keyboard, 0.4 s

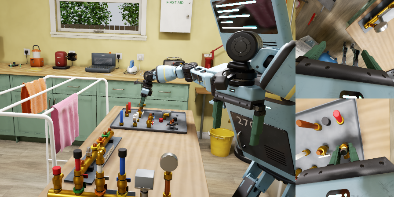R -24 486 1732, -25 97 3, 13 0 99, 24. L 224 233 611, 0 100 0, -50 0 87, 110. Base. Camera 556, 1 25 97, 100 -4 0

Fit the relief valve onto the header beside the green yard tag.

R> a1 r10 x11
